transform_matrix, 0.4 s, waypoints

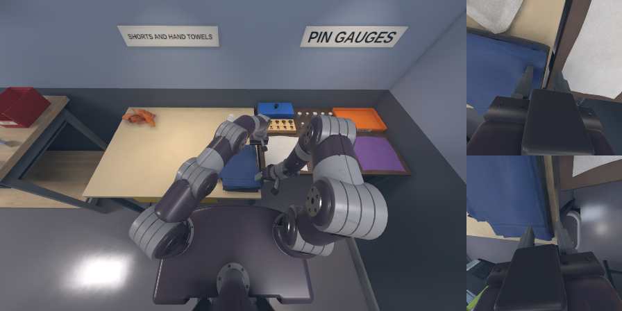R 338 -148 872, 18 38 -91, 1 -92 -38, 45. L 522 -138 878, 3 -2 -100, 0 -100 2, 44. Base. Head 0 58. Camera 13 -2 1626, 53 0 -85, 0 -100 0
right matrix: 0.984 0.007 0.178 0.338 -0.061 -0.924 0.378 -0.148 0.167 -0.383 -0.908 0.872; gripper: 0.045
left matrix: 1.000 0.005 0.025 0.522 0.005 -1.000 -0.023 -0.138 0.025 0.023 -0.999 0.878; gripper: 0.044
base: 0.000 0.000 0.000
head: -0.002 1.013

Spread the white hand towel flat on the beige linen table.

right matrix: 0.987 0.010 0.160 0.346 -0.042 -0.948 0.316 -0.179 0.155 -0.319 -0.935 0.920
left matrix: 0.997 0.002 0.079 0.519 0.007 -0.998 -0.061 -0.107 0.079 0.061 -0.995 0.932; gripper: 0.047
